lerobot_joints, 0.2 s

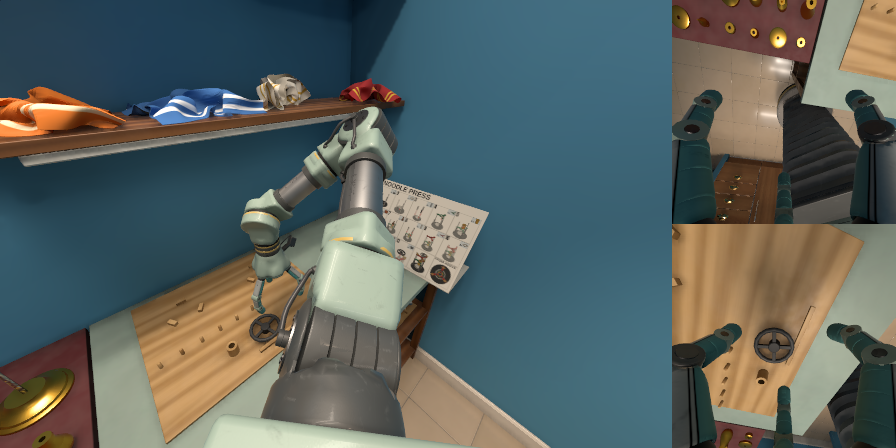R joints 18 115 -49 125 -102 62 52, 242 -518 131, -1 0 -100, -63 77 0, 106, tips 0 -61 147, 53 31 146, -52 30 147. L joints 111 9 -89 90 -108 116 -46, 452 -29 325, 0 0 -100, 0 -100 0, 142, tips 0 82 147, 71 -41 147, -71 -41 147. Torso joints 378. Base. Head -84 32. Camera 34 -92 635, 9 -84 -53, -99 -10 0
{"right_j1.pos": 18.0, "right_j2.pos": 114.8, "right_j3.pos": -49.5, "right_j4.pos": 124.5, "right_j5.pos": -101.9, "right_j6.pos": 62.3, "right_j7.pos": 52.4, "right_grip.pos": 75, "right_thumb_x.pos": 0.0, "right_thumb_y.pos": -61.1, "right_thumb_z.pos": 147.1, "right_index_x.pos": 53.1, "right_index_y.pos": 30.7, "right_index_z.pos": 146.4, "right_middle_x.pos": -52.3, "right_middle_y.pos": 30.2, "right_middle_z.pos": 147.0, "left_j1.pos": 110.7, "left_j2.pos": 8.9, "left_j3.pos": -88.8, "left_j4.pos": 89.9, "left_j5.pos": -108.0, "left_j6.pos": 115.6, "left_j7.pos": -46.3, "left_grip.pos": 100, "left_thumb_x.pos": 0.0, "left_thumb_y.pos": 82.0, "left_thumb_z.pos": 146.6, "left_index_x.pos": 71.1, "left_index_y.pos": -41.0, "left_index_z.pos": 146.5, "left_middle_x.pos": -71.1, "left_middle_y.pos": -41.0, "left_middle_z.pos": 146.5, "t1.pos": 378.2, "forward.pos": 0.0, "left.pos": 0.0, "turn_left.pos": 0.0, "pan.pos": -84.0, "tilt.pos": 32.1}

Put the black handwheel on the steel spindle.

{"right_j1.pos": 9.8, "right_j2.pos": 104.1, "right_j3.pos": -39.9, "right_j4.pos": 124.6, "right_j5.pos": -113.9, "right_j6.pos": 67.5, "right_j7.pos": 50.1, "right_grip.pos": 74, "right_thumb_x.pos": 0.0, "right_thumb_y.pos": -60.5, "right_thumb_z.pos": 147.0, "right_index_x.pos": 53.1, "right_index_y.pos": 30.2, "right_index_z.pos": 147.1, "right_middle_x.pos": -52.1, "right_middle_y.pos": 30.1, "right_middle_z.pos": 146.8, "left_j1.pos": 110.7, "left_j2.pos": 8.9, "left_j3.pos": -88.7, "left_j4.pos": 90.1, "left_j5.pos": -108.0, "left_j6.pos": 115.7, "left_j7.pos": -46.2, "left_grip.pos": 100, "left_thumb_x.pos": 0.0, "left_thumb_y.pos": 82.0, "left_thumb_z.pos": 146.6, "left_index_x.pos": 71.1, "left_index_y.pos": -41.0, "left_index_z.pos": 146.5, "left_middle_x.pos": -71.1, "left_middle_y.pos": -41.0, "left_middle_z.pos": 146.5, "t1.pos": 377.7, "forward.pos": 0.1, "left.pos": 0.0, "turn_left.pos": 0.0, "pan.pos": -84.0, "tilt.pos": 32.1}
